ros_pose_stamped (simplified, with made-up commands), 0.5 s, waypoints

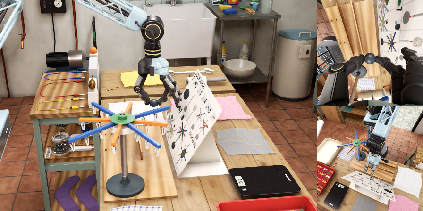R 711 220 1032, 1 0 -100, 97 -23 1, 24, tips 0 -25 175, 30 94 176, 0 22 177, -30 95 176. Camera 499 -1281 1714, 14 90 -42, 99 -15 0
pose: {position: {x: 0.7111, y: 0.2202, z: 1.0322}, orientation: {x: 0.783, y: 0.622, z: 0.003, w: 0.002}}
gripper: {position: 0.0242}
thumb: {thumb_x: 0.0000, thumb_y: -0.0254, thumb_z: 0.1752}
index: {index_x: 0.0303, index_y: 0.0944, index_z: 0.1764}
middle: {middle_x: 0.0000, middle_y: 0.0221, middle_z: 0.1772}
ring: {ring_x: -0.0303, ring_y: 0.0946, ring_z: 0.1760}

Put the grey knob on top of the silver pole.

pose: {position: {x: 0.6963, y: 0.1958, z: 1.1159}, orientation: {x: 0.446, y: 0.895, z: 0.004, w: 0.001}}
gripper: {position: 0.0095}
thumb: {thumb_x: 0.0000, thumb_y: -0.0070, thumb_z: 0.1684}
index: {index_x: 0.0303, index_y: 0.0944, index_z: 0.1763}
middle: {middle_x: 0.0000, middle_y: -0.0056, middle_z: 0.1655}
ring: {ring_x: -0.0303, ring_y: 0.0945, ring_z: 0.1761}
